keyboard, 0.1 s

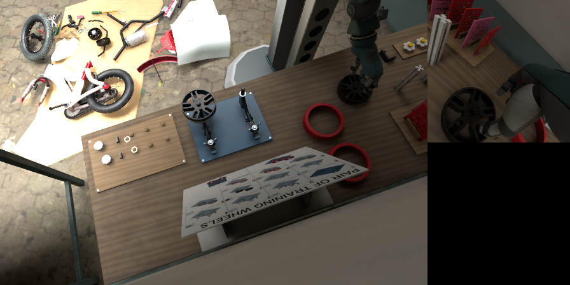R 411 742 466, 5 100 2, 35 0 -94, 37, tips 15 11 124, 15 82 125, 6 43 74. Base. Camera 825, -7 94 34, 100 7 0

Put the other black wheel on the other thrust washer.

> d1 f8 x1
